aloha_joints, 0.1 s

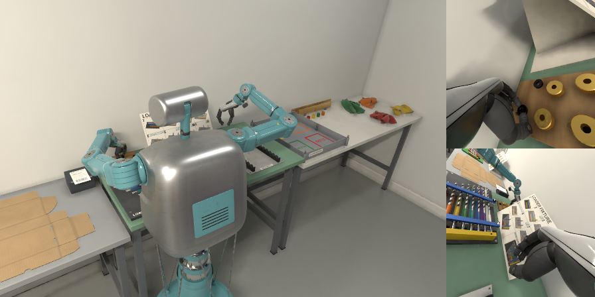R joints 108 95 -77 109 115 -78 -29, 399 -419 227, 0 0 -100, 71 71 0, 19, tips 15 30 125, 24 63 125, 7 64 126. L joints 78 13 -66 46 74 -53 -19, 681 84 5, 0 0 -100, -72 70 0, 9, tips 17 -30 106, 18 -63 108, 6 -44 66. Torso joints 270. Base. Camera -860 506 970, 70 -51 -50, -57 -82 5
[1.369, 0.225, -1.156, 0.809, 1.287, -0.932, -0.323, 0.09, 0.017, -0.030, 0.106, 0.018, -0.063, 0.108, 0.006, -0.044, 0.066, 1.889, 1.656, -1.348, 1.897, 1.999, -1.363, -0.499, 0.19, 0.015, 0.030, 0.125, 0.024, 0.063, 0.125, 0.007, 0.064, 0.126, 0.270, 0.000, 0.000, 0.000]

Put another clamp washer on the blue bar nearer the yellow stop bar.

[1.435, 0.257, -1.190, 0.873, 1.319, -0.981, -0.264, 0.00, 0.017, -0.032, 0.106, 0.018, -0.059, 0.106, 0.006, -0.044, 0.064, 1.885, 1.656, -1.353, 1.898, 1.998, -1.358, -0.502, 0.19, 0.015, 0.029, 0.125, 0.024, 0.063, 0.125, 0.007, 0.064, 0.126, 0.272, 0.000, 0.000, 0.000]
